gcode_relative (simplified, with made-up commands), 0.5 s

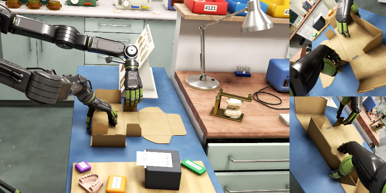R 495 -46 17, 1 -4 -100, 91 41 -1, 85, tips 15 -3 124, 21 97 125, 4 97 125, -13 98 122, -28 98 105. L 626 96 51, 3 0 -100, -1 100 0, 17, tips 15 -31 124, 21 -63 125, 4 -63 125, -12 -64 122, -28 -66 109. Base. Camera 457 -1359 778, 15 89 -43, 99 -13 8

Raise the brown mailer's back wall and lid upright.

T1 G91 G1 X0.0 Y0.0 Z0.0 A0.0 B0.0 C0.0 S91.4
T1 M100 (thumb) -0.9 -0.5 -0.6
T1 M100 (middle) 0.1 1.0 0.0
T2 G91 G1 X-0.3 Y0.5 Z-1.2 A0.0 B0.0 C0.0 S14.3
T2 M100 (thumb) -0.1 -3.3 0.0
T2 M100 (index) 0.0 3.2 -0.1
T2 M100 (middle) 0.0 3.2 -0.1
T2 M100 (ring) 0.0 2.9 0.0
T2 M100 (little) 0.9 3.4 0.0
